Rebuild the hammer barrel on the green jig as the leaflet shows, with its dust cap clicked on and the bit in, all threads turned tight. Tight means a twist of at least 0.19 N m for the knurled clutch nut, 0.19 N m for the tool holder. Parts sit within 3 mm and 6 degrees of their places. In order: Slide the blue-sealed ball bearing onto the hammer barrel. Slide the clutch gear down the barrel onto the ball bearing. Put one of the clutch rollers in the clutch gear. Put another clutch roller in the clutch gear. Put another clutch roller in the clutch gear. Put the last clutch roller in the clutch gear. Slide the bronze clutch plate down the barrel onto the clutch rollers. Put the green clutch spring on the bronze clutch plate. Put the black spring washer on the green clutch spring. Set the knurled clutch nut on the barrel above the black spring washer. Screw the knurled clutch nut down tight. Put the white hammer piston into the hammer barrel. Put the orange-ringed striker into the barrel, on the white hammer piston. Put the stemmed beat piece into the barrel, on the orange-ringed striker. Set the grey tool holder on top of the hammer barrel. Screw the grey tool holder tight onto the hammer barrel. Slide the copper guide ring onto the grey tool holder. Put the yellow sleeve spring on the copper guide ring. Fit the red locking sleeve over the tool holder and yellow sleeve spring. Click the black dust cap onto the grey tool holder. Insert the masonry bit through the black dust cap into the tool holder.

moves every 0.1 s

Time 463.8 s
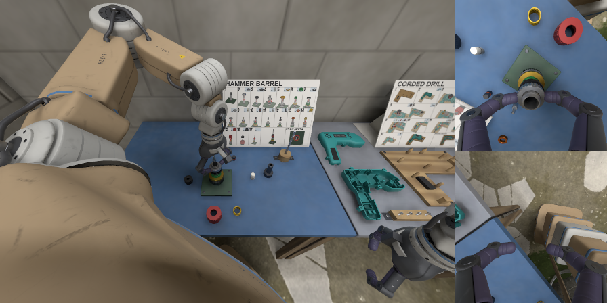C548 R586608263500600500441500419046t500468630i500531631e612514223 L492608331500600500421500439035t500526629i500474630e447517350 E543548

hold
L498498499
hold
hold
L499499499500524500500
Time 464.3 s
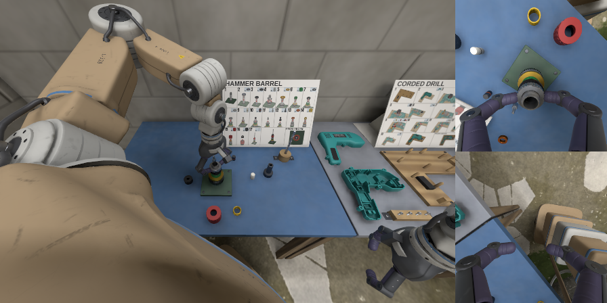C548 R586608263500600500441500419046t500468630i500531631e612514223 L492608331500600500419500441035t500526629i500474630e447517350 E543548

L499499499501549500500
L499499499501560500500
L499499499500559500500e501499500
L499499499500560500500
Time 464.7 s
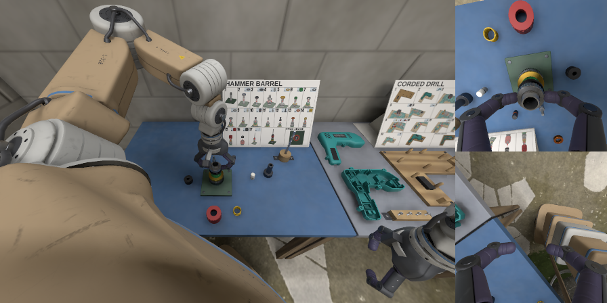C548 R586609263500600500441500419046t500468630i500531631e612514223 L492609331500600500403500523035t500525629i500474630e447518350 E543548

L499499499500560500500
L499499498500559500500
L499499498500560500500e502498499
L498499498500560500500
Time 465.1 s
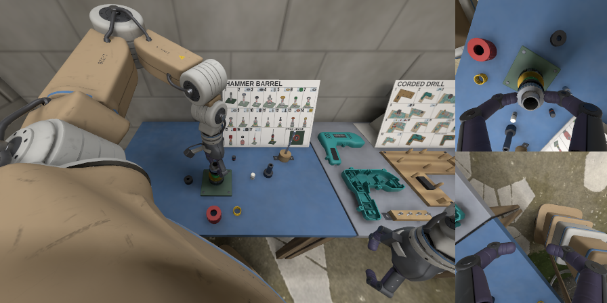C548 R586609263500600500441500419046t500468630i500531631e612514223 L492609331500600500447500585035t500525629i500474630e447517350 E543548

L498499498500559500500
L498499498500559500500
L498499498500560500500e502497499
L498499498501561500500
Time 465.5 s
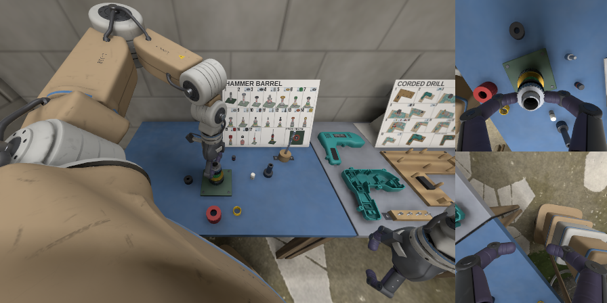C548 R586608263500600500441500419046t500468630i500531631e612514223 L492609331500600500541500591035t500526629i500474630e447517350 E543548

L498499498501561500500
L498499498500560500500
L498499498500560500500
L498499498500559500500e500500500
